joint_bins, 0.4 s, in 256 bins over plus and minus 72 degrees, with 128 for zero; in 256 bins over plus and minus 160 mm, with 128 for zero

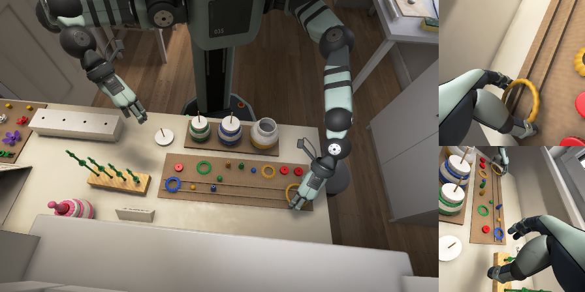R joints 169 89 46 121 81 -17 -82, 391 -350 960, 0 0 -100, 86 52 0, 61, tips 12 2 104, 20 76 105, 5 76 105, -8 34 55. L joints 95 10 53 43 24 -27 -76, 689 81 775, 1 0 -100, -71 70 -1, 73, tips 13 2 105, 20 -84 105, 5 -84 105, -8 -35 47. Torso joints 619. Base. Camera 817 -226 1478, -45 14 -88, 25 97 2

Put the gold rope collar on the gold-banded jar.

128 128 128 128 128 128 128 193 128 128 128 128 128 128 128 128 128 128 128 128 140 137 131 151 133 135 131 184 128 128 128 128 128 128 128 128 128 128 128 128 128 128 128 128
